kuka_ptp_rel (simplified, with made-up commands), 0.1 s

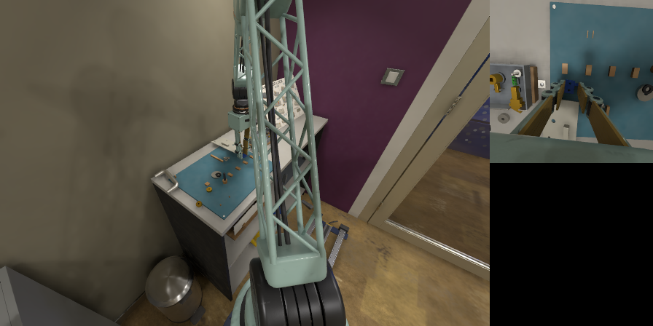R joints 45 34 110 0 36 140, 530 -507 25, 0 0 -100, 9 100 0, 35. Torso joints 46. Head -53 39. Camera 31 142 618, 46 -62 -63, -80 -60 0

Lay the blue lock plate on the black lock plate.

PTP_REL {A1 0.00, A2 -0.36, A3 -0.50, A4 -0.03, A5 0.90, A6 -1.96}
GRIP(29.5)
